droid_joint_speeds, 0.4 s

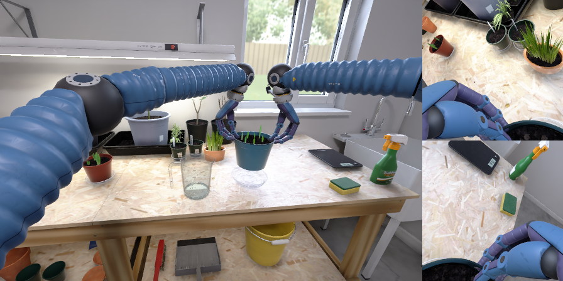R joints 138 44 -122 87 -73 101 -41, 795 -356 201, 9 36 -93, -24 -90 -37, 2, tips 15 32 145, 23 49 143, 6 49 143, -10 45 138. L joints 121 -5 -99 52 102 -105 129, 840 -203 202, -10 -35 -93, -24 -90 37, 2, tips 14 -30 145, 23 -47 143, 6 -48 143, -11 -44 138. Torso joints 225. Camera 165 -17 444, 93 -13 -36, -13 -99 2

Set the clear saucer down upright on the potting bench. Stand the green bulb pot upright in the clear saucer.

[-0.08, 0.04, -0.01, 0.09, -0.06, -0.09, 0.06, 1.00, 0.000, 0.000, 0.000, 0.000, 0.000, 0.000, 0.000, 0.000, 0.000, 0.000, 0.000, 0.000, -0.10, 0.04, 0.03, 0.12, -0.09, 0.05, 0.08, 1.00, 0.000, 0.000, 0.000, 0.000, 0.000, 0.000, 0.000, 0.000, 0.000, 0.000, 0.000, 0.000, -0.001]
